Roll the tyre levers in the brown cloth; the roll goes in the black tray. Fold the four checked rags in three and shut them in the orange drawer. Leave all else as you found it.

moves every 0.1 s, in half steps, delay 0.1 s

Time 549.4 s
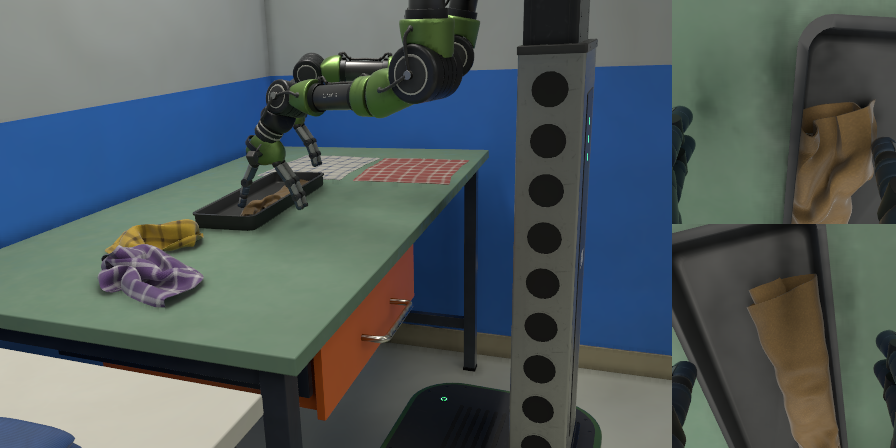C516 R467572669500600500590500456126t500425646i512574647m488575646e568512646 L458583604503600499407504537126t500576646i512426647m488426647e538513543

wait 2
R502498499 L506498499
L512498497
L516500497
R502498499 L516502497
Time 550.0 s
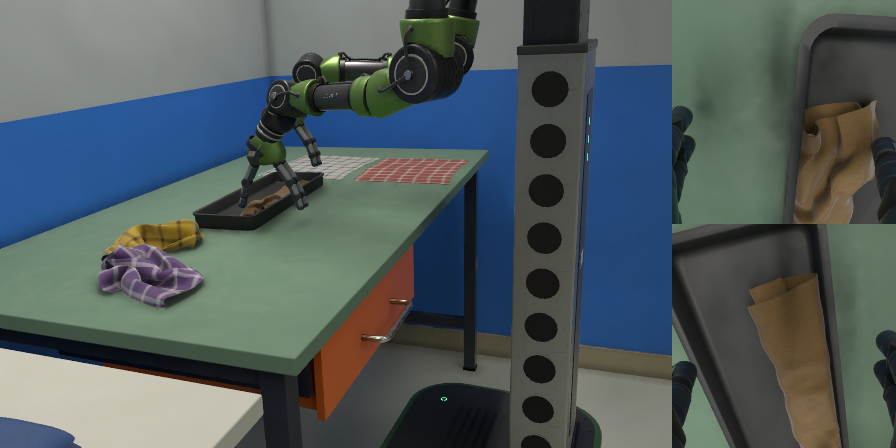C516 R467572669500600500589500455126t500425646i512574647m488575646e568512646 L459583604503600499407504537126t500576646i512426647m488426647e538513543

L510508498
L504512498
L498514501
L495514503
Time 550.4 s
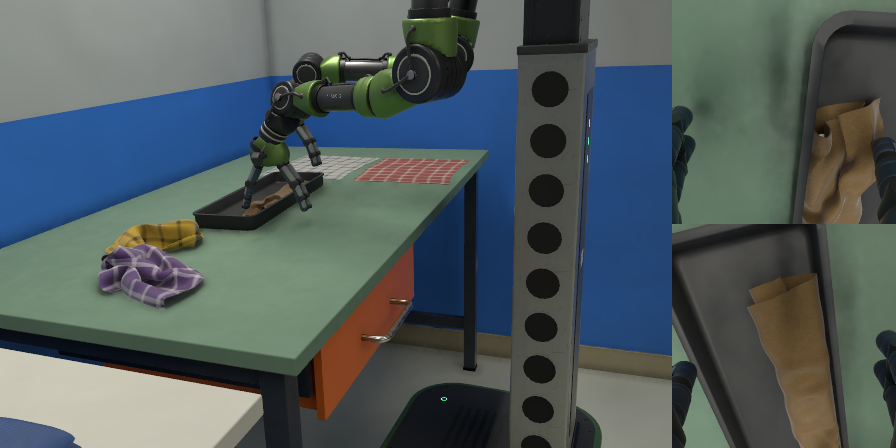C516 R467572669500600500590500455126t500425646i512574647m488575646e568512646 L461584604503600499407503537126t500576646i512426647m488426647e539513542

L493514503
L493514503
L491512504
L493512503
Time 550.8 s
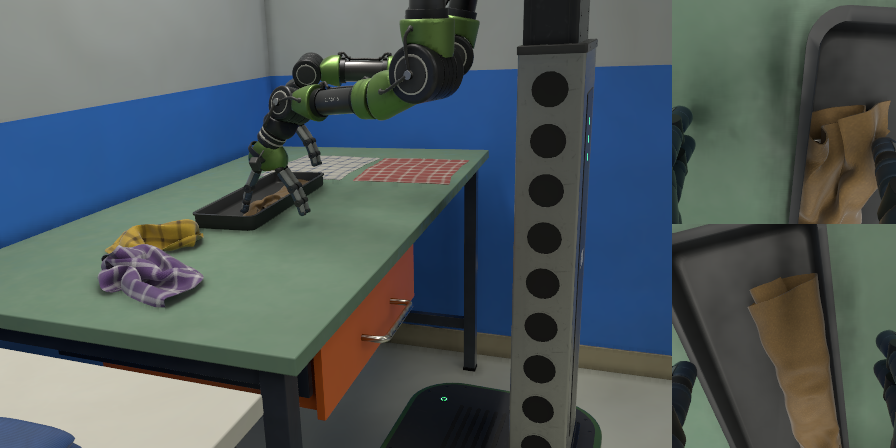C516 R467572669500600500590500455126t500425646i512574647m488575646e567512646 L459587605503600499407504537126t500576646i512426647m488426647e538513543

L495508503
hold
hold
hold
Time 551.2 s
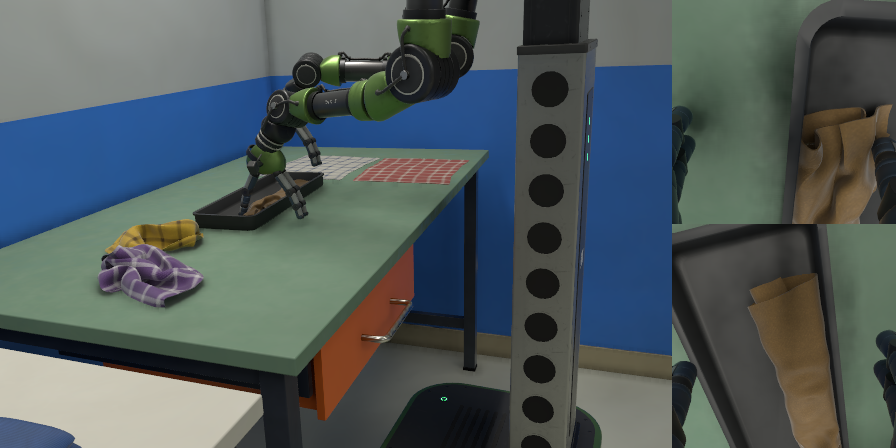C516 R467572669500600500590500455126t500425646i512574647m488575646e568512646 L458589605503600499407504537126t500576646i512426647m488426647e537513544

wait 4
L502500499
L502502499
L502504499
hold
L502504499t500499499i500500499
